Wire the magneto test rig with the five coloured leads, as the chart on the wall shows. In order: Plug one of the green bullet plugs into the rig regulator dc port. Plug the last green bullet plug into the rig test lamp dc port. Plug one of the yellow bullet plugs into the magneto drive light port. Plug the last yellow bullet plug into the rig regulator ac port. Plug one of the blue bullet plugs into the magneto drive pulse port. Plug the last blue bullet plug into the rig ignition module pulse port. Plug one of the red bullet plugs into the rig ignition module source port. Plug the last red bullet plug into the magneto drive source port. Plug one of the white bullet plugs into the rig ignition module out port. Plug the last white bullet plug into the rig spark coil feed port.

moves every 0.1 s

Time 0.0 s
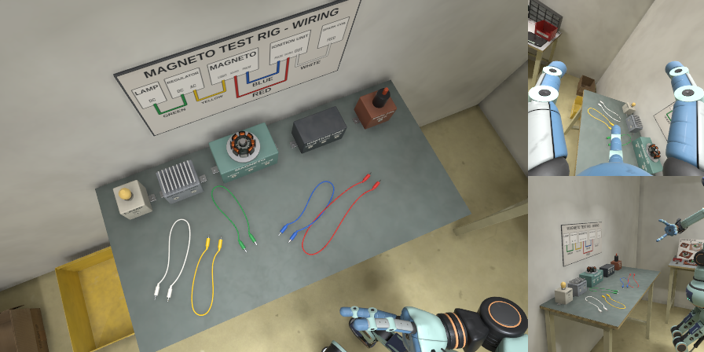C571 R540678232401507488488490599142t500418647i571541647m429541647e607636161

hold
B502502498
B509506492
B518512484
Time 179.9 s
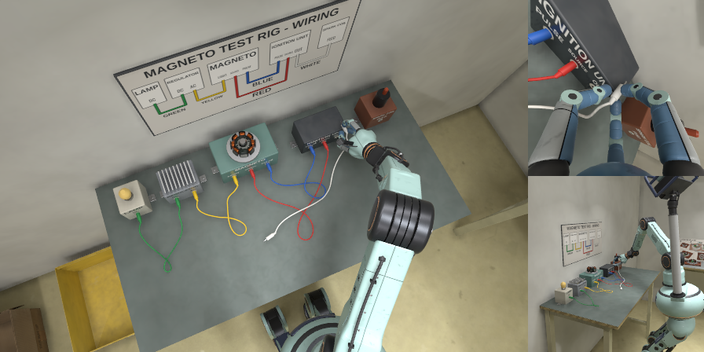C571 R566772382470560574568460561016t500484646i514508647m486507647e561668284

Rm505498500
Rt500505500m502499500
Rt500503498i494497497m506497497
Rt500504497i491495496m508496495
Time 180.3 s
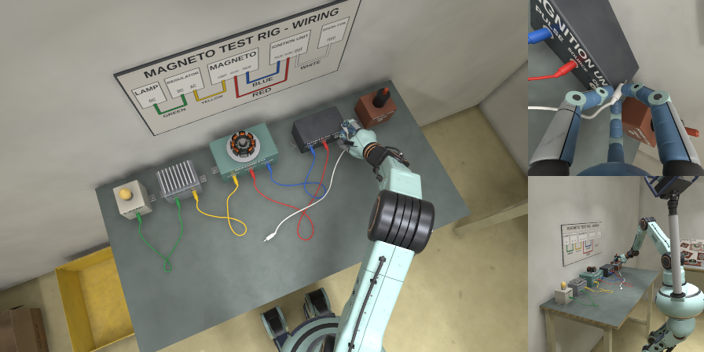C571 R566772382470560574568460561013t500488647i514509647m488507647e561668284

Rt500506497i489493495m511494494
Rt500507497i489493495m512494494
Rt500507497i488492494m513493493
R499500501t500508496i487492493
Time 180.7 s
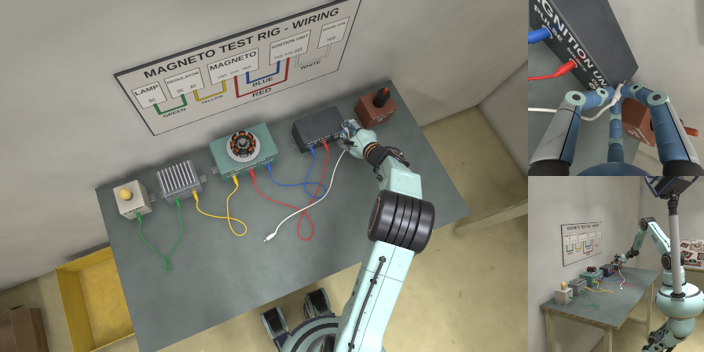C571 R567772382470560574568460561011t500489645i513508647m488506647e561668284

R499498501t500508496i486491492m515492492
R499497498t500509496i486491492m516492491
R502498487501500501500i486491492m518491490
R506502476504500502500t500510495i486491492m517491490
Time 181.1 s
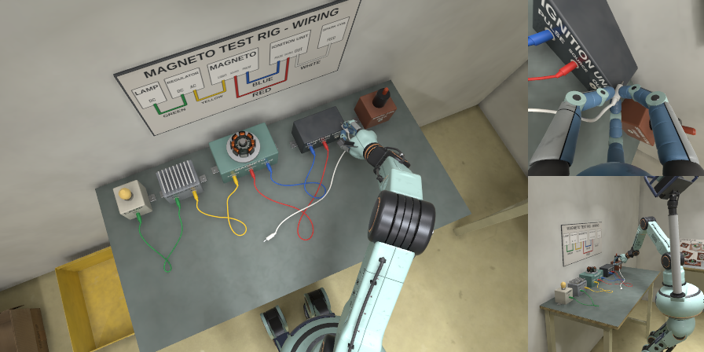C571 R567771380470560574569460561008t500489646i511507646m489506647e561667283

R505511473509500504500i487492492m516491490
R502520477514500506500t500511494i486492492m517491490
R498526485516500507500t500513493i484491490m519490488
R497528493516500506500t500514492i482490488m520489486
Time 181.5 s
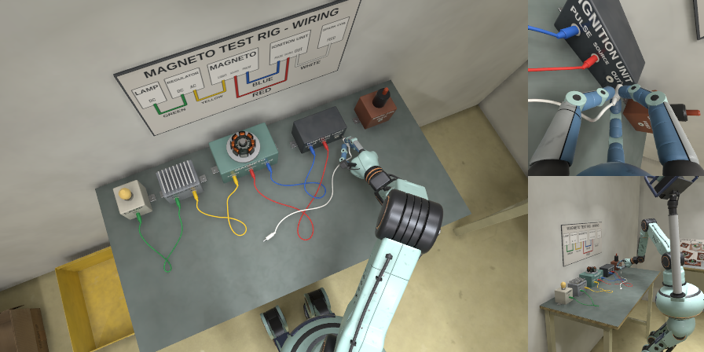C571 R567778371466543584572455553007t500490645i511506646m489506646e567673286

R497526499512500504500t500515492i481489488m521488486
R496521503507500503500i481489487m521487485
R497512503t500512493i484491490m518489488
Rt500510495i487493493m515491491
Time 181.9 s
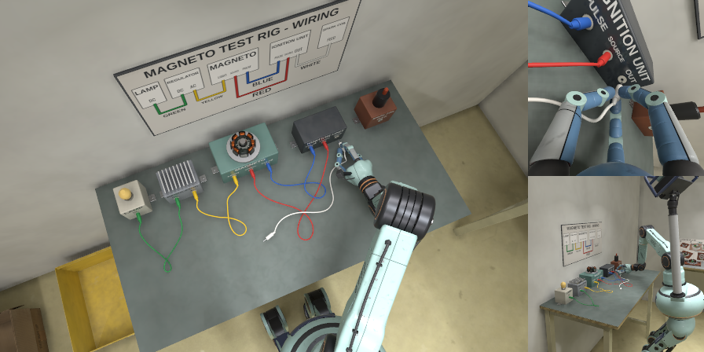C571 R566786371464531588574452547007t500490645i510506646m489505646e570685292

hold
R500500500
Ri487492492
R499500502498501499500
R498500503497502499500
